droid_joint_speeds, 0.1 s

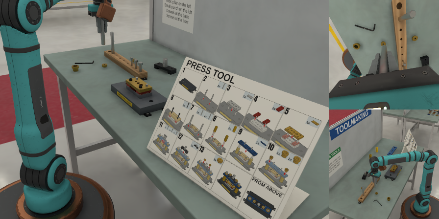R joints -17 -2 93 0 89 129, 608 171 1053, 0 0 -100, 93 -38 0, 20. Base. Camera -460 -871 1418, 74 47 -48, 54 -84 3

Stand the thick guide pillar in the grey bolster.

[0.40, -0.33, 0.38, 0.00, -0.06, -0.39, 0.91, 0.000, 0.000, 0.00]
